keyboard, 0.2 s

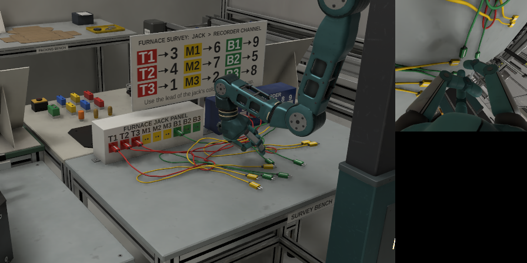R 212 681 1478, 69 72 3, 72 -70 3, 21, tips 0 29 105, 12 7 152, -12 7 152. Base. Camera 730, 1 39 92, 100 -3 0

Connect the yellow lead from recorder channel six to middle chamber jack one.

> thumb 0 1 1 B -15 0 0.0
